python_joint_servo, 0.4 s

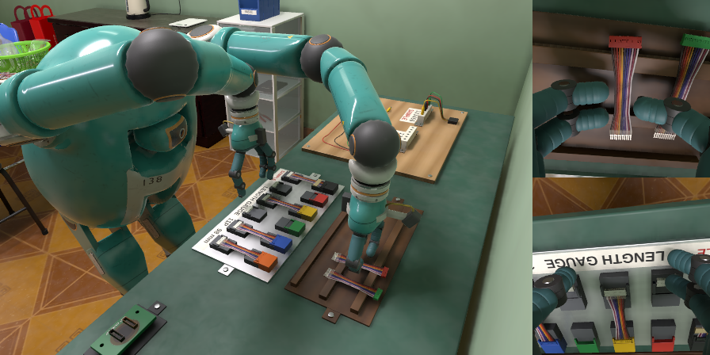R joints 137 19 -93 111 98 -72 26, 315 105 39, 11 -4 -99, -2 100 -4, 76, tips 0 -47 146, 12 46 147, -12 46 146. L joints 119 32 -90 59 -78 80 -32, 618 26 19, 0 -1 -100, 13 -99 1, 18, tips 0 18 130, 12 -17 131, -12 -17 131. Torso joints 381. Base. Camera 804 -480 532, -52 67 -54, 81 59 -4
right.servo_j([2.395, 0.340, -1.622, 1.933, 1.707, -1.252, 0.462])
right.gripper.move(0.076)
right.move_thumb(0.000, -0.047, 0.146)
right.move_index(0.012, 0.046, 0.147)
right.move_middle(-0.012, 0.046, 0.146)
left.servo_j([2.075, 0.552, -1.575, 1.023, -1.359, 1.391, -0.553])
left.gripper.move(0.018)
left.move_thumb(0.000, 0.018, 0.130)
left.move_index(0.012, -0.017, 0.131)
left.move_middle(-0.012, -0.017, 0.131)
torso.move(0.381)
base.move(0.000, 0.000, 0.000)

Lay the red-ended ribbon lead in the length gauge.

left.servo_j([2.059, 0.548, -1.581, 1.024, -1.369, 1.373, -0.539])
